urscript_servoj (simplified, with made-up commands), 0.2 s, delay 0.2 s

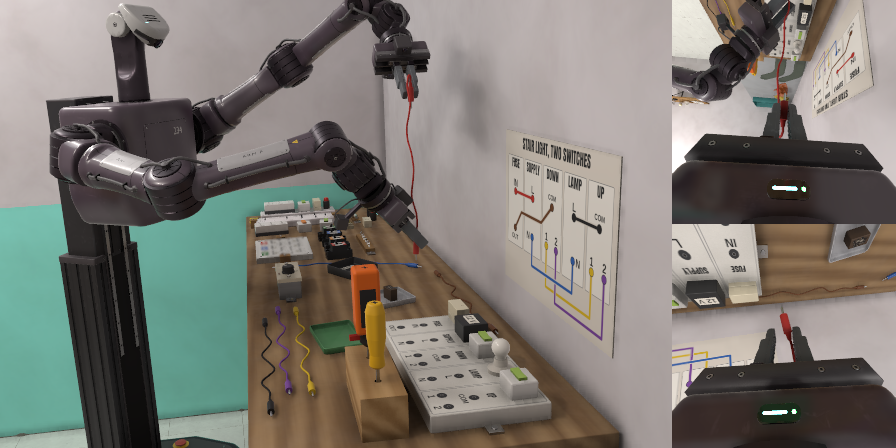R joints 79 18 -61 55 -63 -10 79, 726 -13 193, 44 50 -75, -63 76 14, 24. L joints 122 11 -96 34 -70 41 71, 704 35 483, 37 -64 -67, 87 50 0, 10. Torso joints 692. Base. Camera 1088 -1279 546, -38 89 -23, 92 38 -5
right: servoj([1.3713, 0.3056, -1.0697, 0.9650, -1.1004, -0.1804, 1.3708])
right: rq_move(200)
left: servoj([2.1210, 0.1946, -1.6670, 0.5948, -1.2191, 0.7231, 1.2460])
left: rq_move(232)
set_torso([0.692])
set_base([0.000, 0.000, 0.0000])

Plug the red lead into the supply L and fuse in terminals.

right: servoj([1.3522, 0.3046, -1.0742, 0.9669, -1.0823, -0.1846, 1.3625])
left: servoj([2.1209, 0.1959, -1.6657, 0.5964, -1.2192, 0.7225, 1.2462])
left: rq_move(255)
set_base([0.000, 0.000, 0.0003])
